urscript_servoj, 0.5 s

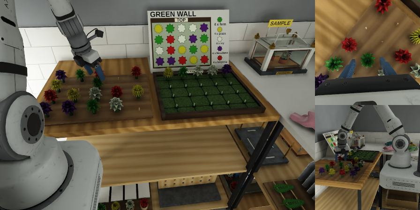R joints 2 27 122 -28 21 66, 540 -53 86, 20 -18 -96, -67 -74 0, 68. Torso joints 512. Base. Camera -199 -246 499, 78 -7 -62, -8 -100 2
servoj([0.0321, 0.4766, 2.1331, -0.4934, 0.3667, 1.1559])
rq_move(97)
set_torso([0.512])
set_base([0.000, 0.000, 0.0000])

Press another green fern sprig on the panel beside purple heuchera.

servoj([0.0308, 0.5654, 2.1395, -0.6463, 0.2871, 1.3182])
rq_move(118)
